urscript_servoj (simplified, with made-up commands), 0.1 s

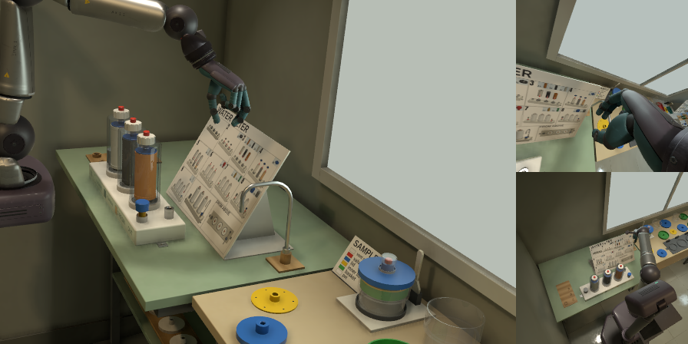R joints -5 8 -36 92 2 45 0, 505 -233 329, -2 -4 -100, 85 -52 0, 26, tips 15 26 124, 24 67 126, 6 67 126, -10 40 66, -21 39 60. Torso joints 626. Base. Camera -117 -1527 744, 45 82 -35, 89 -45 8
servoj([-0.0805, 0.1416, -0.6305, 1.6033, 0.0431, 0.7767, -0.0046])
rq_move(185)
set_thumb([0.015, 0.026, 0.124])
set_index([0.024, 0.067, 0.126])
set_middle([0.006, 0.067, 0.126])
set_ring([-0.010, 0.040, 0.066])
set_little([-0.021, 0.039, 0.060])
set_torso([0.626])
set_base([0.000, 0.000, 0.0000])

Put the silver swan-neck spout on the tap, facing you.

servoj([-0.0888, 0.1974, -0.6543, 1.5697, 0.0054, 0.7776, 0.0969])
rq_move(184)
set_thumb([0.015, 0.025, 0.125])
set_ring([-0.010, 0.040, 0.065])
set_little([-0.021, 0.039, 0.059])
